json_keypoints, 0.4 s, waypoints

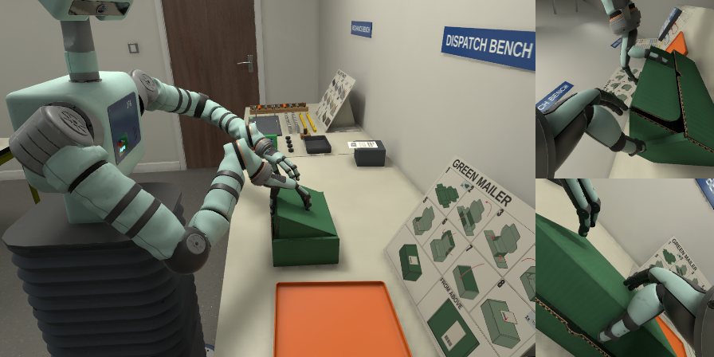R 474 1 112, 15 0 -99, 99 -2 15, 80, tips 13 -9 103, 18 84 105, 3 84 105. L 481 146 127, 46 -28 -84, -42 76 -49, 58, tips 12 -4 105, 18 -74 105, 3 -74 105. Base. Camera 415 -852 585, 0 91 -41, 100 -3 -5
{"right": {"points": [455.4, 1.0, 231.0, 424.1, 2.0, 104.8, 523.1, -0.4, 119.9], "thumb": [12.5, -8.7, 103.4], "index": [18.0, 84.1, 105.4], "middle": [3.3, 84.0, 105.3]}, "left": {"points": [426.5, 179.8, 228.2, 464.9, 175.5, 108.2, 497.8, 116.2, 146.0], "thumb": [12.3, -3.7, 104.7], "index": [17.8, -73.5, 104.9], "middle": [3.4, -74.2, 105.0]}, "base": [0.0, 0.0, 0.000]}

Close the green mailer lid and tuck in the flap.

{"right": {"points": [431.6, 0.7, 211.4, 427.0, 1.5, 84.6, 505.9, -0.5, 108.5], "thumb": [12.5, -1.6, 104.7], "index": [17.9, 84.2, 105.4], "middle": [3.3, 83.4, 105.4]}, "left": {"points": [426.9, 184.3, 232.0, 465.2, 180.3, 111.8, 498.3, 120.4, 149.9], "thumb": [12.4, -3.6, 104.6], "index": [17.7, -73.7, 104.9], "middle": [3.4, -74.4, 105.0]}, "base": [0.2, -0.2, 0.000]}
